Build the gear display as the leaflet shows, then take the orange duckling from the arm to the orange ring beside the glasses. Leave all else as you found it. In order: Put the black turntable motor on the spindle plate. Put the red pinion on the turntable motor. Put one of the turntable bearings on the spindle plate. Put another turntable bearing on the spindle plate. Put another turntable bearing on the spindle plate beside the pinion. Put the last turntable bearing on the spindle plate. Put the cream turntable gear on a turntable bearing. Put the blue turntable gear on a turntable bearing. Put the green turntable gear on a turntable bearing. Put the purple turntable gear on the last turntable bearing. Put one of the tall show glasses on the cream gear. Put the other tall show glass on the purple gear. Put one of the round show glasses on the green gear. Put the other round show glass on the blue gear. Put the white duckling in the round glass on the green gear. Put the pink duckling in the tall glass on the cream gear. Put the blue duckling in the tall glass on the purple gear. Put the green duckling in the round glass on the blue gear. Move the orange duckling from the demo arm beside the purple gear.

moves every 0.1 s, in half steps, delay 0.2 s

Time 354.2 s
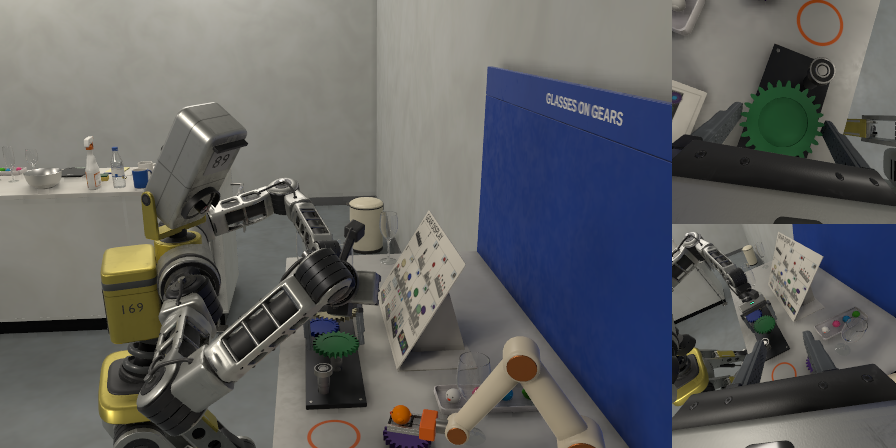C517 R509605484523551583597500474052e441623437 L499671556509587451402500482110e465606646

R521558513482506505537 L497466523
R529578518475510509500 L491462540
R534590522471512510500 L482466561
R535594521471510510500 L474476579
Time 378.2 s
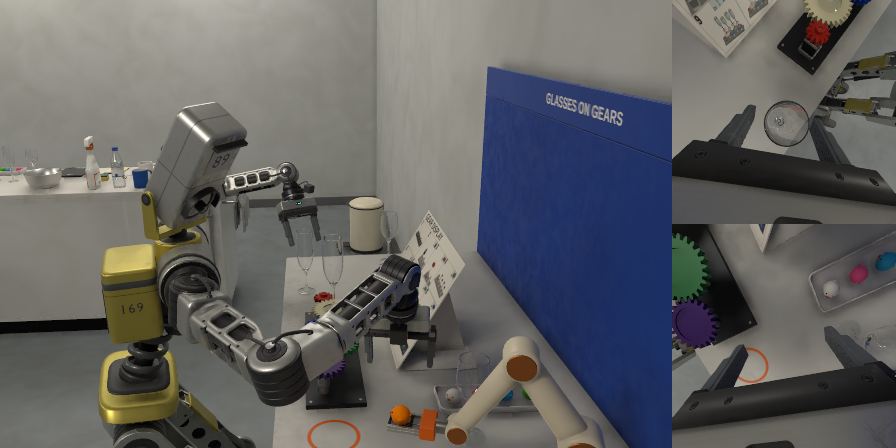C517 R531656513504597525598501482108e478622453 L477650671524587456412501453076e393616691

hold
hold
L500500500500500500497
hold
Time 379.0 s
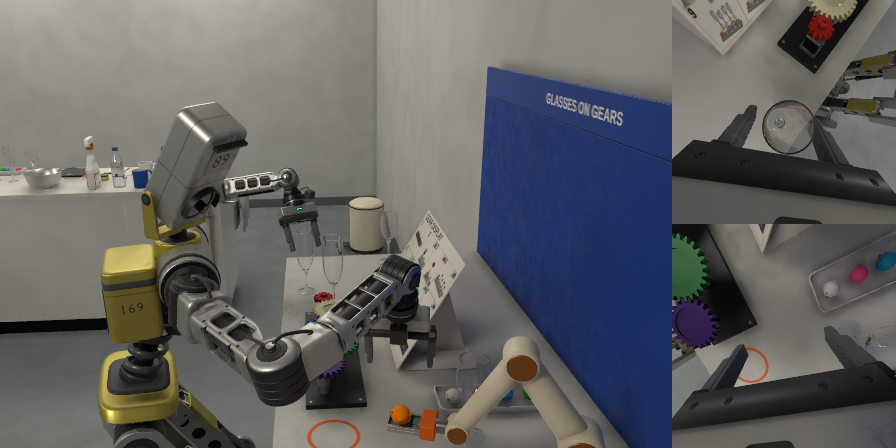C517 R531656513504597525598501482108e478622453 L477653671524587456412501453070e392617691

hold
L500500500500500500497
hold
L500500500500500500497
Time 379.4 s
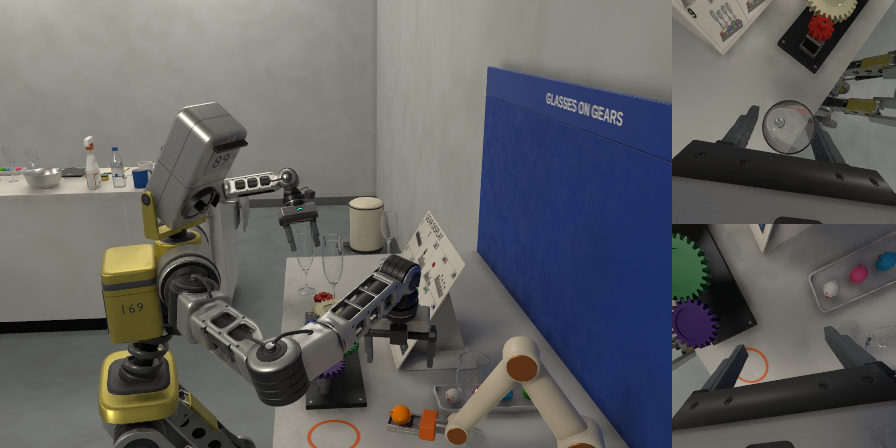C517 R531656513504597525598501482108e478622453 L477653671524587456412501453064e392617691

hold
L500500500500500500497
hold
L500500500500500500497
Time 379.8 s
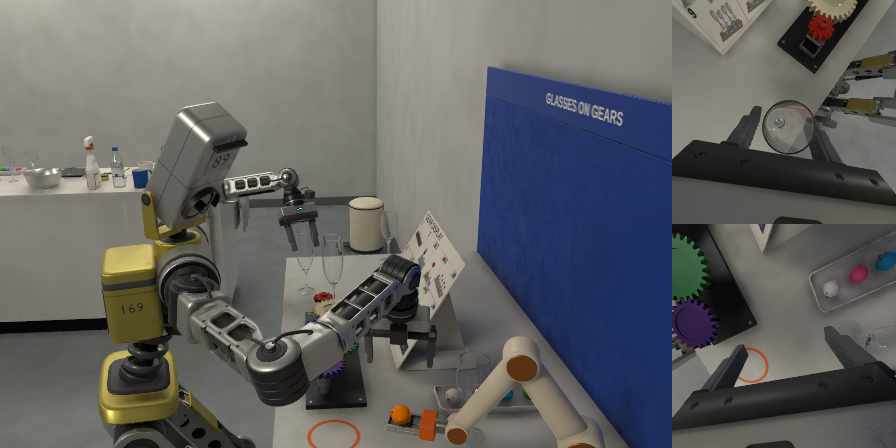C517 R531656513504597525598501482108e478622453 L477653671524587456412501453058e392617691

hold
L500500500500500500497
hold
L500500500500500500497
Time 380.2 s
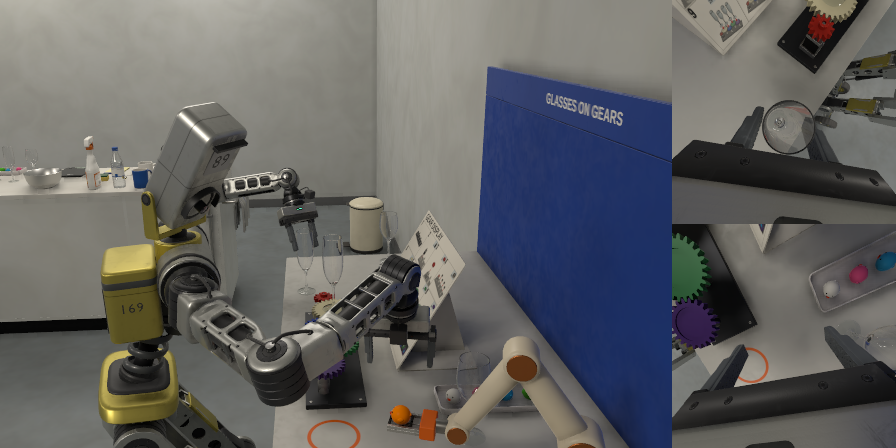C517 R531656513504597525598501482108e478622453 L477653671524587456412501453052e392617691

hold
L500500500500500500497
hold
hold
hold
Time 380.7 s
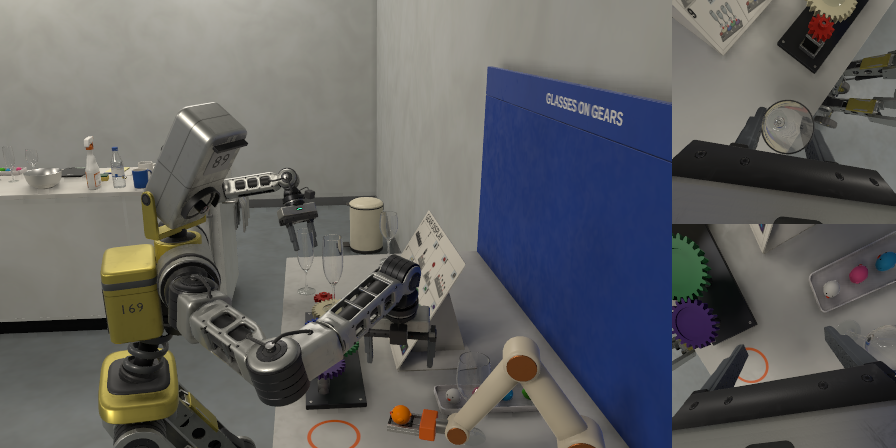C517 R531656513504597525598501482108e478622453 L477653671524587456412501453049e392617691

hold
L498490501
R500498500 L498478497
R501498497 L496464481500498500500e501484497
R501498497499500498500 L494456462e502484499
L492456438
L490462418499500503500
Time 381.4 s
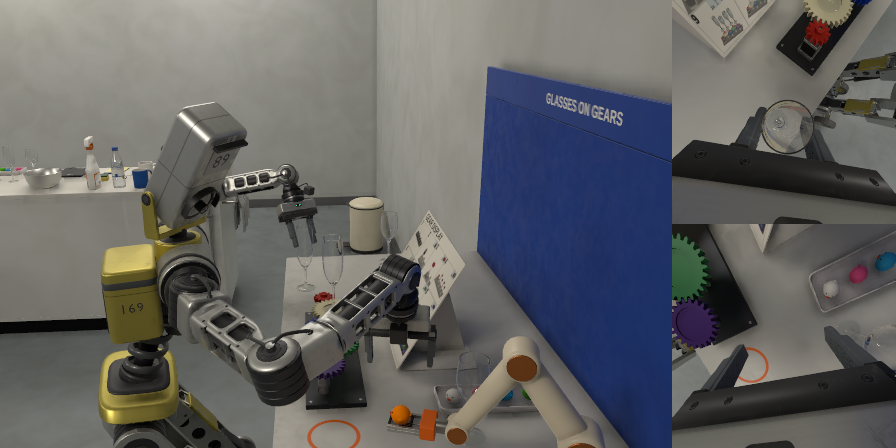C517 R531656513504597525598500482108e478622453 L476647668524587456412500452049e392614691

L491462408
L493464403
L491466404
L493466403e528468496
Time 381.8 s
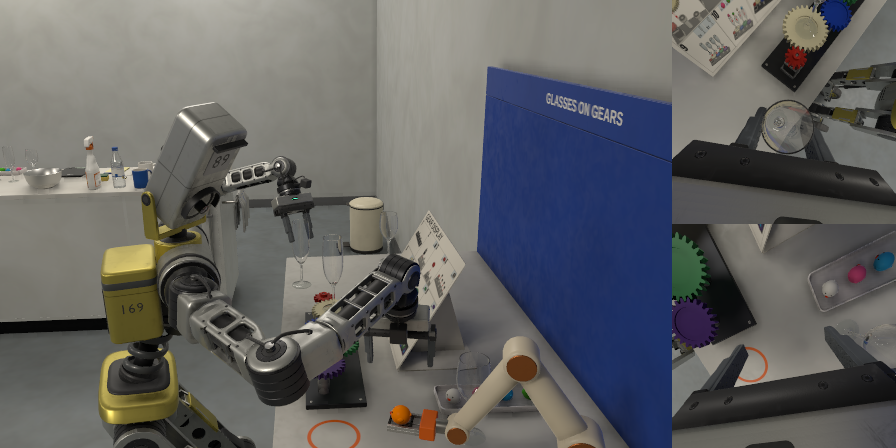C517 R531656513505597525598500482108e478622453 L474639650523587456412500452049e395612691

L494468402
L496470401
L502474402
L506478402
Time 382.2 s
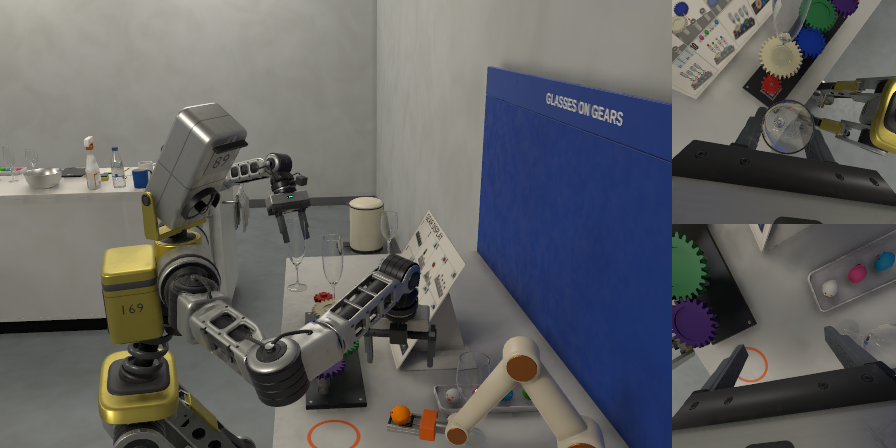C517 R531656513505597525598500482108e478622453 L473632628523587457412500452049e404604690

L510482400
L516484399e569446463
L520490399e570442453
L523494399
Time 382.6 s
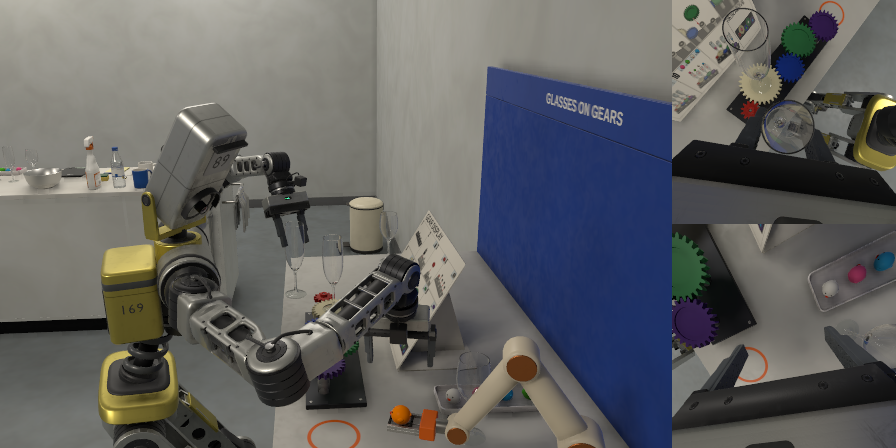C517 R531656513505597525598500482108e478622453 L475627606523587456412499452049e419593683

L524496401499500498500
L527496402
L528496401
L528498401
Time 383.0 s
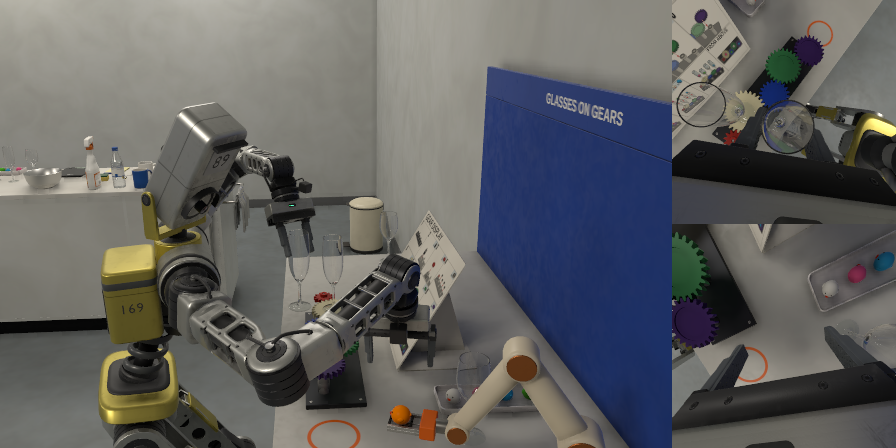C517 R531656513505597525598500482108e478622453 L479626584523587456412500452049e435583670

L528500401e553470415
L528502401e548474410
L529506402e545484410
L530510404e542492409
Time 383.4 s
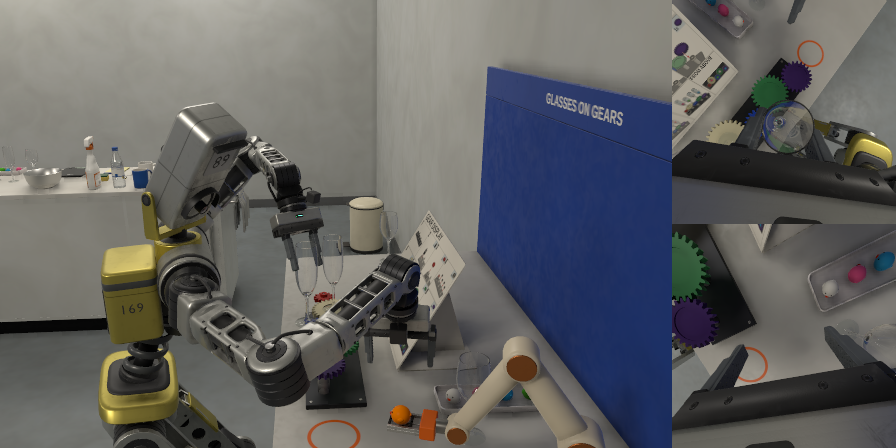C517 R531656513505597525598500482108e478622453 L485627562523587456412500452049e448577651

L530510407e536500410
L529508414e530504416
L523506436
L517504461
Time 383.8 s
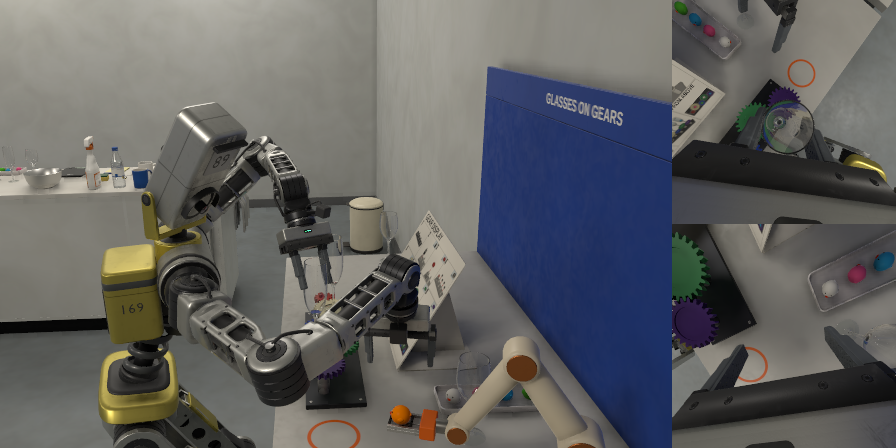C517 R531656513505597525598500482108e478622453 L491629541523587457412500452049e456576631

L511500482
hold
L502498499
hold
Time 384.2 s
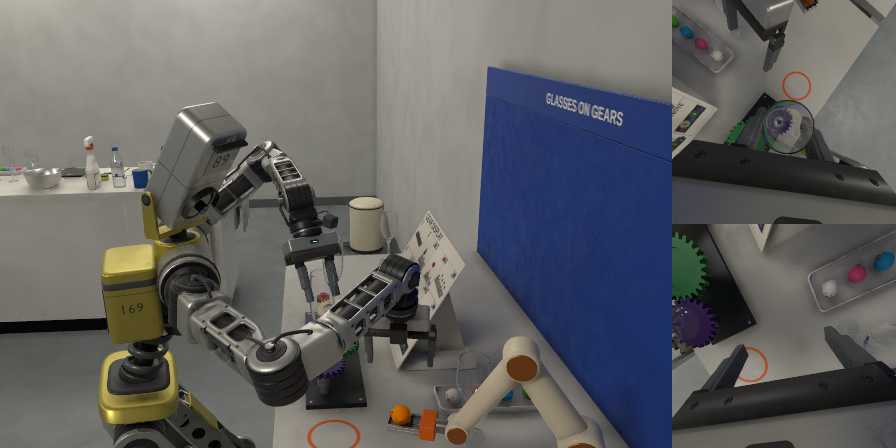C517 R531656513505597525598500482108e478622453 L494630533524587456412500452049e458577625

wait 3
L499502503
L498506501
L500508500
L500510500
